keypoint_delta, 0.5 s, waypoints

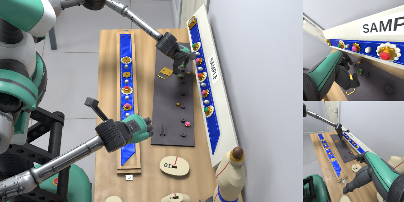R -51 1027 873, -23 91 35, 77 -6 64, 96, tips 15 -12 123, 21 106 124, 4 106 125, -13 107 122, -28 104 102. L 149 1258 1410, 0 100 0, -56 0 -83, 18, tips 16 -23 107, 17 -70 107, 7 -43 74, -10 -40 66, -21 -39 60. Base. Camera 1305, 2 71 70, 100 -2 0

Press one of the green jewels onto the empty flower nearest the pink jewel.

R500500500t500500500 L500520498498500496502500504t500500500i500500500m500500499r500500500l500500500 B500501500
